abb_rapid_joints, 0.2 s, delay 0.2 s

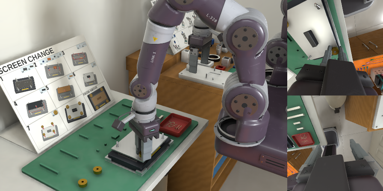R joints 0 -8 34 112 0 42 0, 345 -188 177, 0 0 -100, 0 -100 0, 94. L joints 16 8 38 120 0 14 -135, 308 262 61, 0 0 -100, -88 48 0, 24. Torso joints 692. Base. Camera -127 947 682, 47 -75 -47, -84 -54 1
T_ROB_R: MoveAbsJ [-0.3,-8.2,34.4,112.0,-0.1,41.8,0.4], vmax, fine, tool0;
T_ROB_R: g_MoveTo 94.0;
T_ROB_L: MoveAbsJ [16.4,7.7,38.0,120.2,0.1,14.3,-135.2], vmax, fine, tool0;
T_ROB_L: g_MoveTo 24.4;
Set_torso [691.9];
Set_base [0.0,0.0,0.0];

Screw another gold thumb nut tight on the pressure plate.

T_ROB_L: MoveAbsJ [16.3,7.8,37.7,120.1,-0.2,14.5,-162.3], vmax, fine, tool0;
T_ROB_L: g_MoveTo 39.4;
